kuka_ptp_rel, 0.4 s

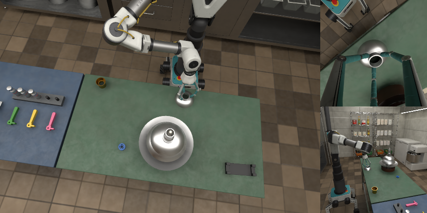R joints 81 42 -116 134 48 -72 84, 430 -74 43, 20 6 -98, 93 29 21, 45, tips 0 -22 199, 26 16 200, -29 18 200. Torso joints 375. Base. Camera 913 -261 1105, -35 3 -93, -3 100 5

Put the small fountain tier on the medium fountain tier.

GRIP(24.7)
SET_thumb({thumb_x 0.0, thumb_y 21.1, thumb_z -7.8})
SET_index({index_x -28.9, index_y -16.3, index_z -11.3})
SET_middle({middle_x 29.0, middle_y -16.7, middle_z -10.4})
